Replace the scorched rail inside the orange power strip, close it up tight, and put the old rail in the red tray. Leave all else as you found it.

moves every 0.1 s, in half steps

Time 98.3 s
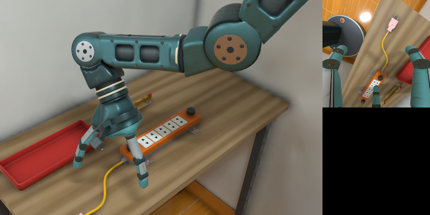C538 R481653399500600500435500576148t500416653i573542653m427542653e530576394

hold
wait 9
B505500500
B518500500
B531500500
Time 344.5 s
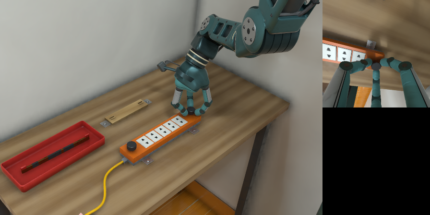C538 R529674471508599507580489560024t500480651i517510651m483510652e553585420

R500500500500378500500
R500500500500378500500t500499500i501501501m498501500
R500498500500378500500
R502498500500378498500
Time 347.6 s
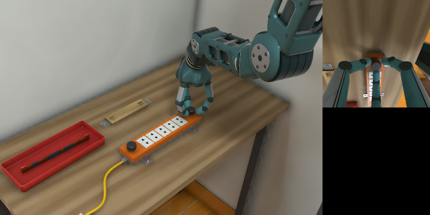C538 R529674471503599490526490404030t500477652i520512653m480512652e555589404

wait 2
Rt500505500i495497500m503498501
R500498500500504500500
R500498500500508500500t500505500m504498500
R502500500500518500500i499499500
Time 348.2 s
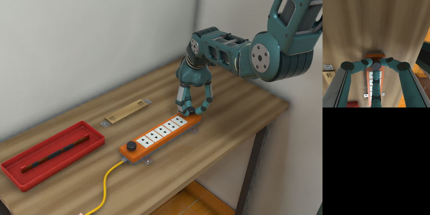C538 R529674471503599490524490403022t500481653i517510653m483510653e555589404

R501500498498544500500t500505498i493496497m506496497
R501500498498572500500t500507496i490494494m509495495
R501502498500592500500t500510495i488493493m511494494
R501500498500606498500t500512494i487492492m512493493
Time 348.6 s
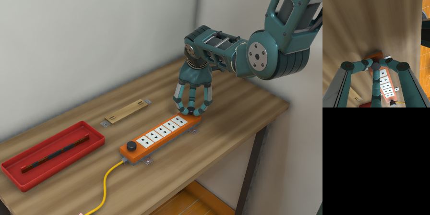C538 R529674471498599489481489402019t500481652i515508652m485509651e553589405

R501500498500616498500t500512494m513493493
R501500498500622500500t500514493i485491491m514491492
R501500498500624500500t500515493i483490490m516490491
R501500498500622500500t500516492i482489489m517490490
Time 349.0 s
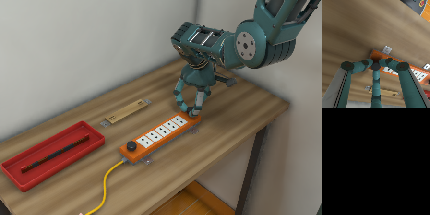C538 R529674471490599495415489449018t500482652i514508652m485509651e548587413

R500498498498622500500i482489489
R500498498498622500500i482489489
R500498498498624500500
R500498498498622499500
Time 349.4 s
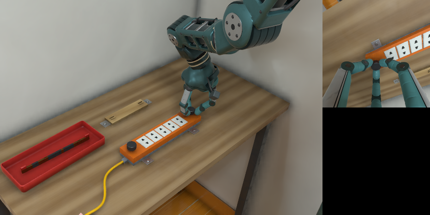C538 R529674471490599504406489531018t500482652i514508652m485509651e544582423

R500498498498622500500
R500498498500620500500
R500498498500622500500
R500498498500622500500
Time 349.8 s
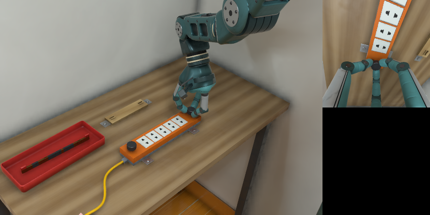C538 R529674471496599510462489592018t500482652i514508652m485509651e545580429

R500498498500622500500
R498498499500622502500
R498498500500622502500
R500498500500622502500
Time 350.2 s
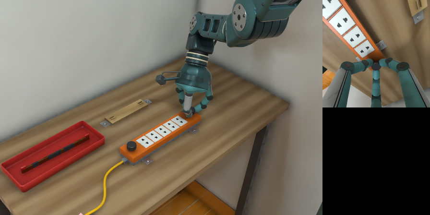C538 R529674471505599509545489589018t500482652i515508652m485509651e550582426

R500500500500622502500
R500500500502622500500i482488489m516489490
R500498500502622500500i482488489m516489490
R500498500502622500500i482488489m516489490
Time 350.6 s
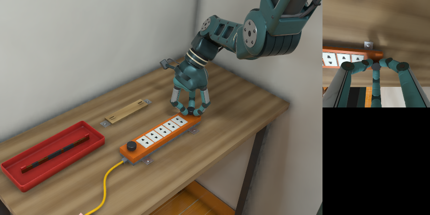C538 R529674471511599502596489525018t500482652i515508652m485509651e554586417

R500500500502622500500i482488489m516489491
R500500500504620499500i482488489m516489491
R502498500504614499500i482488489m516489491
R500498500504602499500i482488488m516489490
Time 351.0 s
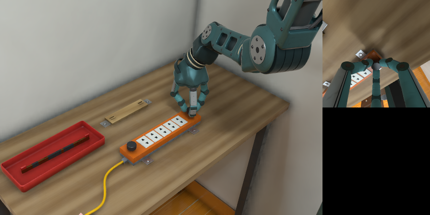C538 R529674471509599493583489446018t500482652i515508652m486508651e555589407

R500500500502594500500i482488489m515489490
R500498500504574499500i482488488m515489490
R500498500504540499500i482488488m515489490
Ri482488488m515489490
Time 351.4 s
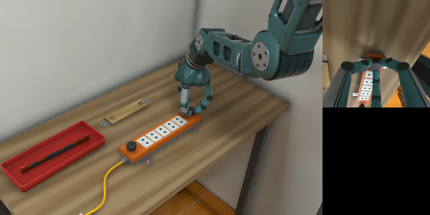C538 R529674471504599490546489412018t500482652i515509652m486508651e555589404

Ri482488488m515489490
Ri482488489m515489491
R500498500502496500500t500509496i490493494m509494495
R500498500502488500500t500501500i499499500m501499500
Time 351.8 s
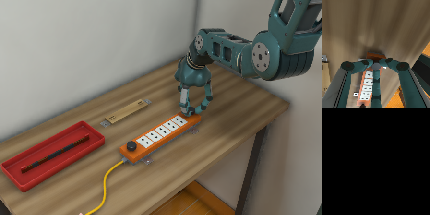C538 R529674471504599490547490412018t500482652i515509652m485508651e555589404

R500498500501468498500t500499500i501500500m499500500
R500500500501440498500t500499500i501501500m499501500
R500500500500420500500t500498499i501501499m498501499
R500500500500402500500t500498499i502501499
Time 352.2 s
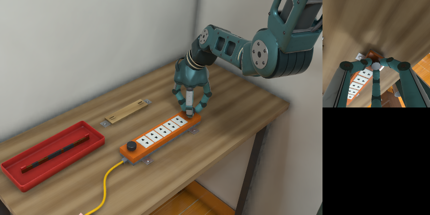C538 R529674471508599493579489440023t500479652i517510652m484509651e556589406

R500500500500388500500t500498499m498501500
R498500500500380500500
R499498502500378502500t500501500
R500498500500378502500t500501500i501501500m498501500
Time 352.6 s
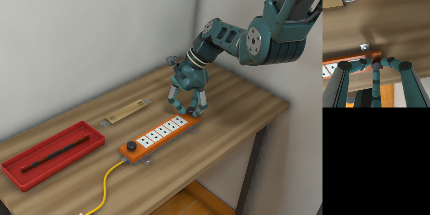C538 R529674471510599502598489519026t500478651i519511652m482510651e555587414

R502500500500376500500t500500501
R502500500500378500500t500499501i502501501m498501501
R500498500498378500500
R500498500498378500500t500499500m499501501
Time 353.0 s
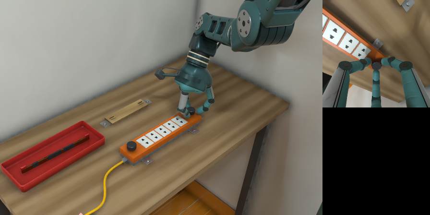C538 R529674471505599509549490586029t500477652i520512652m480511652e551583424

R500500500500378498500t500499500
R500500500500378498500
R500500500500378500500
R500498500500378500500
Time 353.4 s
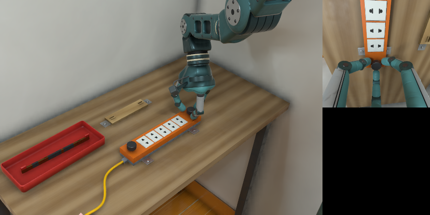C538 R529674471496599510467489594030t500476652i520512652m480512652e546580430

R500500500500378500500
R500500500500380500500
R500500500500380500500
R500500500502378500500
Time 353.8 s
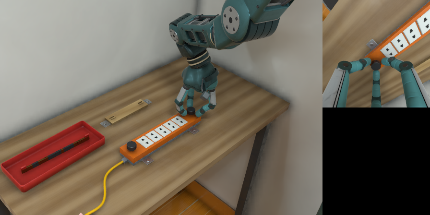C538 R529674471489599504408489537030t500476652i520512652m480512652e544581425

R500500500501378498500
R500500500500378498500
R500500500500378500500
R500500500500378500500
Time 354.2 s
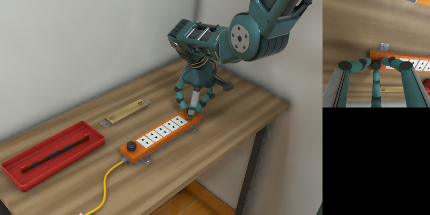C538 R529674471490599494412489454030t500476652i520512652m480512652e547586415

R500500500502380500500
R500500500502380500500
R500500500500382502500
R500500500500392502500
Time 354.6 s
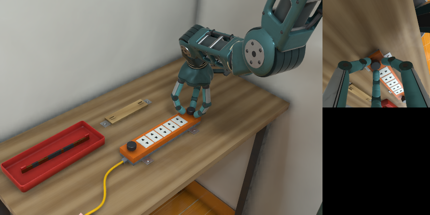C538 R528674471497599489475489404030t500476652i520512652m480512652e552588407

R500500502502402500500
R500500500502412500500
R500498502502440500500
hold
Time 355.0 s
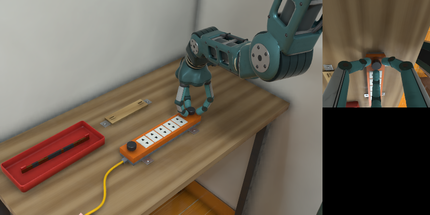C538 R529674471503599490526490404030t500476652i520512652m480512652e555589404

R502502500500494500500
hold
hold
R500500500500502500500t500501500i499499500m501499500
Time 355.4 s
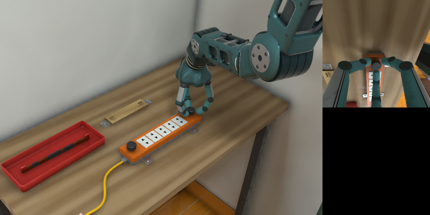C538 R529674471503599490527490404030t500476652i520512652m480512652e555589404

R500500500498504500500t500505500i496498500m504498500
R500500500498510500500
R500500500500518500500t500505500i496498500m504498500
R500500498500544500500m502499500
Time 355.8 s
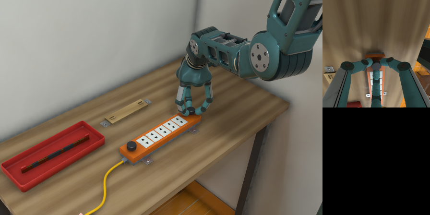C538 R529674471502599490517490402022t500481653i517510653m483510653e555589404

R501500498500570500500t500505497i493496496m507496496
R501500498500592500500t500511494i485492492m514492492
R501500498500606500500t500516491i481489488m519489488
R502500500500618500500t500516492
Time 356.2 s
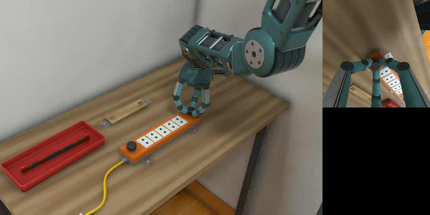C538 R529674471494599491453489412018t500481652i514508651m485508651e552588406

R502498500500622500500i484490490m517490490
R501498498500624498500
R501498498498624499500
R501498498498622500500
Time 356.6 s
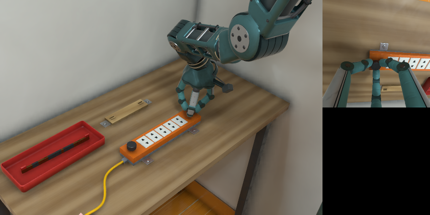C538 R529674471490599498403489479018t500482652i514508651m485508651e547586415

R501498498498622500500
R501498498500622500500
R499498496498622500500
R499498496498622500500
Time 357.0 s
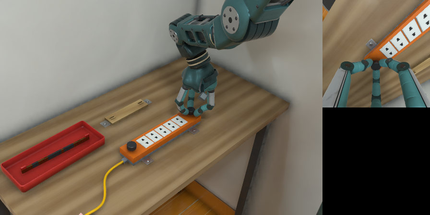C538 R529674471491599507420489560018t500482651i514508651m485508651e544581425

R500498498498622500500
R499498496498622500500
R499498496500622500500i484490490m516489490
R500498498500622500500i484490490m516489490
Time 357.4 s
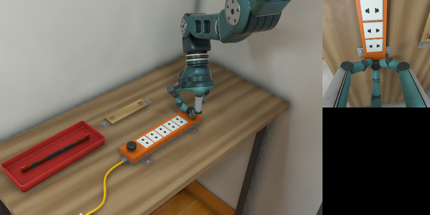C538 R529674471500599511493489599018t500482651i515508651m485508651e546580430

R498498499500620502500i484490490m516489490
R498498499500622502500i484490490m516489490
R498498499500622502500i484490490m516489490
R498498499502622501500i484489490m516489490
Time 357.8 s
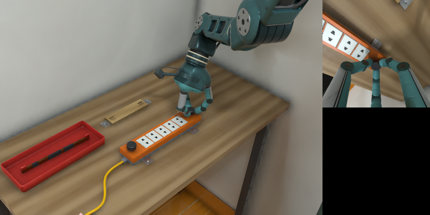C538 R529674471508599507570490571018t500482651i515508651m486508651e551583425

R498498500502622500500i484489490m516489490
R498498500502622500500i484489490m516489490
R498498500502624501500i484489490m516489490
R500498500504622501500i484489490m516488490
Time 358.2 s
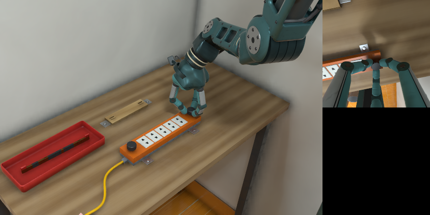C538 R529674471511599498599489493018t500482651i515509651m486508651e554587414

R500498500504620499500i484489490m515489490
R500498500502614500500i484489490m515489490
R500498500502604500500i484489490m515489490
R500498500504594499500i484489490m515489490
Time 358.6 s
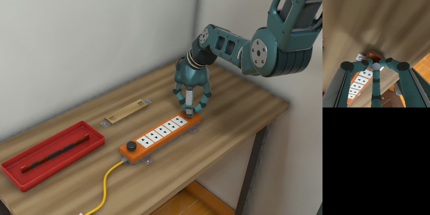C538 R529674471507599490567488426018t500482652i515508651m486508651e556589406

R500498502504572499500i484489490m515488490
R500498502504540499500i484489490m515488490
Ri484489490m515488490
Ri484489490m515488490
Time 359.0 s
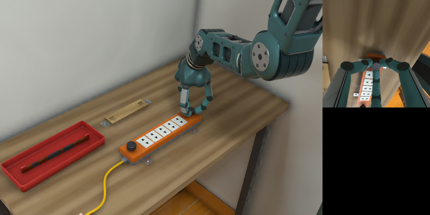C538 R529674471504599490546489412018t500482652i515508651m486508651e555589404

Ri484489490m515488490
Ri484489490m515488490
Ri484489490m515488490
R499496502i485489490m515488490
Ri485489490m515488490
Ri485488490m515488490
Ri485488490m514488490
Ri485488490m514488490
R500496502t500512494i488490492m512490492
R500496502500492500500t500505498i495496498m505496498
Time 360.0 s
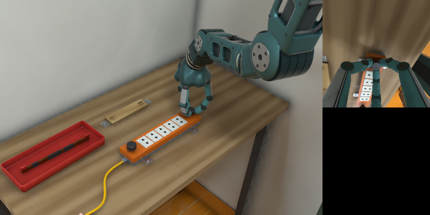C538 R529674471505599491546490412018t500482651i515508651m486508651e555589404

R500496502500482500500t500499500i501500500m499500500
R500496502500456500500t500499500
R500498502500430500500t500498499i501501499m499501499
R500500498500410500500t500498499i502501499m499501499
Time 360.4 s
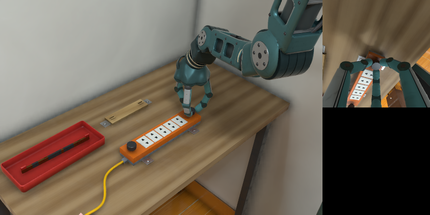C538 R529674471507599492569489428022t500480652i516509652m483510652e556589405

R500500498500394500500t500498500i502501500
R500500500500384500500
R500500500500378500500i502501501m498501501
R500500500500378500500t500499501i502501501m498501501
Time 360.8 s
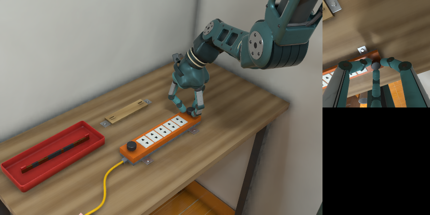C538 R529674471511599500599489497025t500478652i518510651m482510651e555587412

R500500500500378500500t500499501i502501501m498501501
R500500500498378500500t500499501m498501501
R500500498498378500500t500499500i501501500
R501500498500378500500
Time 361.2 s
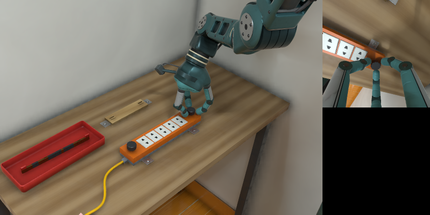C538 R529674471507599508567489574029t500477653i520511652m480511653e552583423

R501500498500378500500
R500498500500378498500
R500498500500378498500
R500500500500378498500
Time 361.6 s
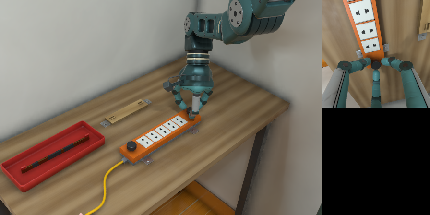C538 R529674471499599511488489599030t500476652i520512652m480512653e547580429

R500500500500378500500
R500500502500378500500
R502500500500380500500
R500500500500380498500
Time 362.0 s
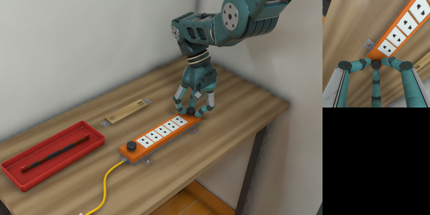C538 R529674471490599506417489555030t500476652i520512652m480512653e544581426

R500500500500378498500
R500500502500378500500
R500500500500378500500
R500500500502378500500
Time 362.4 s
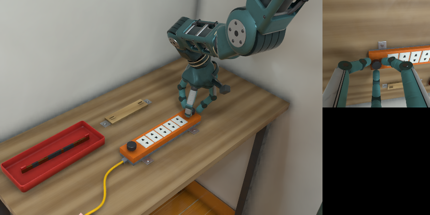C538 R529674471490599496404489473030t500476652i520512652m480512653e546585417

R500500500502380500500
R500500500500380500500
R500500500500382500500
R500500500500384502500
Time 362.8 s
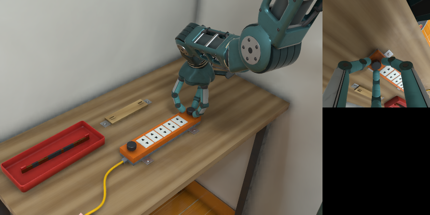C538 R529674471496599490456489411030t500476652i520512652m480512653e551588408

R500500500502396501500
R500500502502406501500
R500500500502426500500
R500498502502458500500
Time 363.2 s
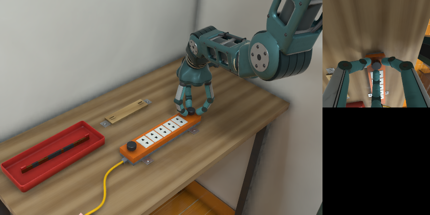C538 R529674471502599490520490403030t500476652i520512652m480512653e555589404

hold
R500500500500498500500
hold
Rt500504500i497498500m504497500
R500500500498502500500i496498500m505497500
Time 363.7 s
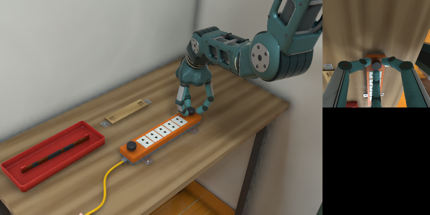C538 R529674472503600490526490404029t500477652i520512652m480511653e555589404

R500500500498506500500t500504500
R500500500500510500500t500504500i496498500m504498499
R502500500500524500500t500501500i499500500
R501502498500552500500t500504498i494496497m508495496
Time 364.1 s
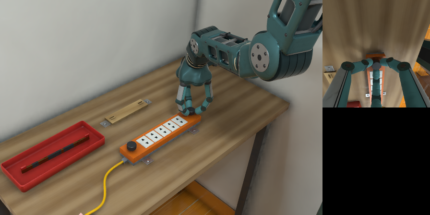C538 R529674471502599490518490402021t500481652i517510653m484510653e555589404

R502502500500578500500t500508496i488493494m514492493
R502500500500596498500t500511495i487493493m515491492
R502500500500610498500m514492492
R502500500500620500500t500512495i487492493m516491491
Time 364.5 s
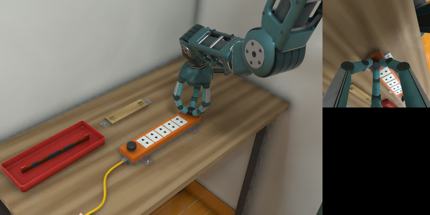C538 R529674471496599490457489410018t500482652i515509651m485509652e552588407

R502500500500622500500t500513493i485491491m517490489
R502500500500624500500t500514493i483490490m519488488
R500500498500624500500
R500498498500622500500
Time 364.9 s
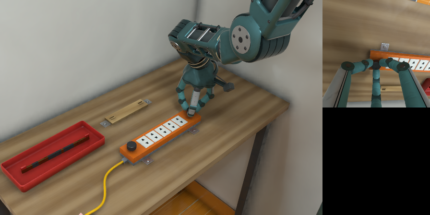C538 R529674471489599498404489475017t500483651i515509651m485508652e546585416

R500498498498622500500
R500500498498622500500
R500498498498622500500
R498498499498622500500
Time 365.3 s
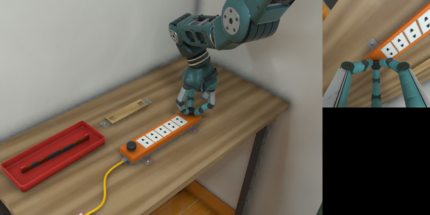C538 R529674471491599507418489556017t500483651i515509651m485508652e544581426

R498498500498622500500
R498498500500620500500
R498500500500622500500
R498500500500622500500
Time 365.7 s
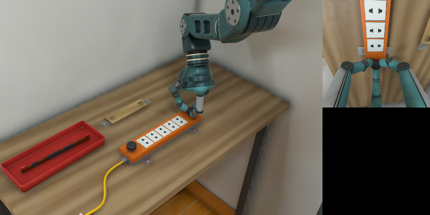C538 R529674471499599511488489599017t500482651i515509651m485508652e546580430

R498498500500622502500i484489490m518488489
R499500502500622502500i484489490m518488489
R499500502500622502500i484489490m518488489
R499498502500622500500i484489490m518488489
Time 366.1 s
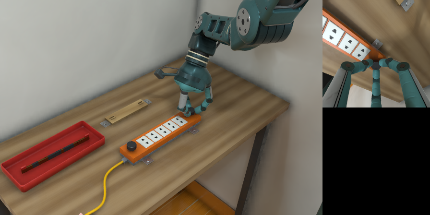C538 R529674471507599508568490573017t500482651i515508651m485508652e552583424

R499500502500620500500i484489490m518488489
R499500502500622500500i484489490m518488489
R500500502502622500500i484489490m518488488
R500500502502620500500i484489490m518487489
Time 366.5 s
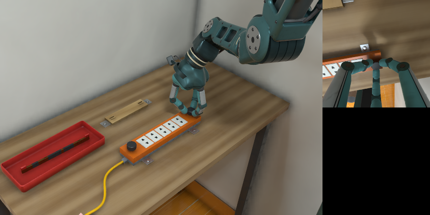C538 R529674471511599499599489497017t500482651i515508651m485508652e555587413

R500500502502618500500i484489490m518487489
R500500502502610500500i484489490m518487489
R500500502502600500500i484489490m518487489
R500500502500590500500i484489490m518487488
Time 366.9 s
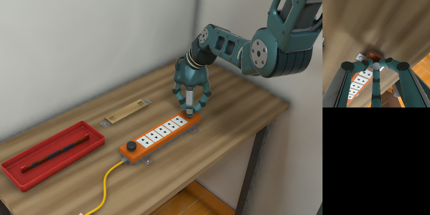C538 R529674471508599492569489428017t500483651i515508651m485508652e555589406

R500498502500564502500i484489490m518487488
Ri484489490m518487488
R500498502502508500500i484489490m518487488
Ri484489490m518487488
